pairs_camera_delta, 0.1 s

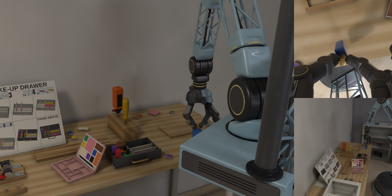R 233 117 1583, 1 93 37, 98 -9 19, 11, tips 0 -19 176, 30 98 176, 0 15 178, -30 99 175. Base. Camera 782, 3 -93 -36

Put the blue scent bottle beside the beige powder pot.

position x=-59 y=-5 z=-23 rotation rx=-0.1 ry=+1.4 rz=+0.5 grip=-11 thumb thumb_x=+0 thumb_y=+6 thumb_z=-2 index index_x=+0 index_y=+0 index_z=+0 middle middle_x=+0 middle_y=-10 middle_z=-4 ring ring_x=+0 ring_y=+0 ring_z=+0 | base forward=+0 left=+0 turn_left=+0.0
